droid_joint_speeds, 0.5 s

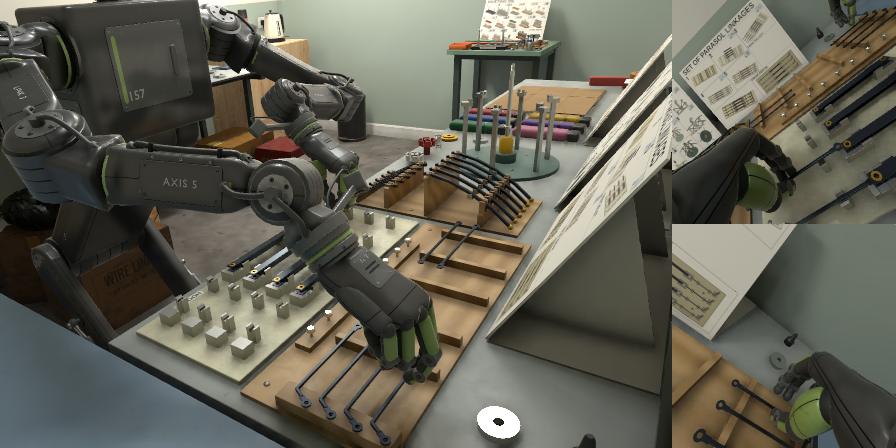R joints 73 23 -72 45 54 -48 26, 732 -232 46, 8 0 -100, 100 1 8, 17, tips 15 31 125, 24 63 126, 6 62 126, -10 40 66, -22 39 60. L joints 50 37 -70 128 19 -94 75, 430 101 42, 9 0 -100, -100 -1 -9, 0, tips 15 -38 124, 24 -53 125, 7 -53 125, -10 -42 56, -22 -41 51. Torso joints 366. Base. Camera 934 -618 420, -52 74 -43, 83 56 -6

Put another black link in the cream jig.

[0.00, 0.00, 0.00, 0.00, 0.00, 0.00, 0.00, 0.82, 0.000, 0.000, 0.000, 0.000, 0.000, 0.000, 0.000, 0.000, 0.000, 0.000, 0.000, 0.000, 0.000, 0.000, 0.000, -0.05, 0.01, -0.02, -0.05, -0.03, 0.08, 0.00, 1.00, 0.000, 0.000, 0.000, 0.000, 0.000, 0.000, 0.000, 0.000, 0.000, 0.000, 0.000, 0.000, 0.000, 0.000, 0.000, 0.000, 0.000, 0.000, 0.000]
